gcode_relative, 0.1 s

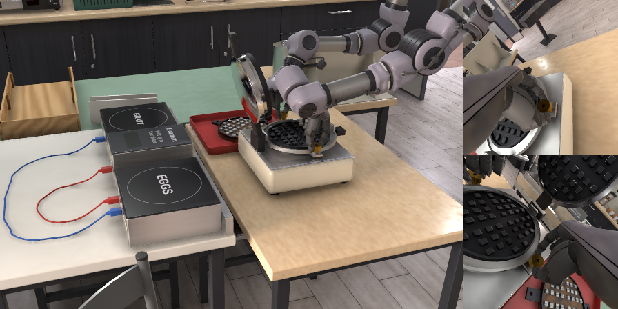R 483 -142 131, 0 0 -100, 90 43 0, 10, tips 12 29 124, 22 63 125, 5 44 63, -12 43 56, -28 40 51. L 473 93 131, 0 0 -100, 82 57 0, 11, tips 15 -28 124, 22 -64 125, 5 -44 63, -12 -42 56, -28 -39 51. Base. Camera 1026 1271 747, -23 -86 -45, -96 26 0

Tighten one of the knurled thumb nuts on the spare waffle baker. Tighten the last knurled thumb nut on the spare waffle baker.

T1 G91 G1 X0.2 Y0.8 Z-0.5 A0.0 B0.0 C11.1 S10.5
T2 G91 G1 X0.0 Y0.0 Z0.0 A0.0 B0.0 C10.3 S11.7
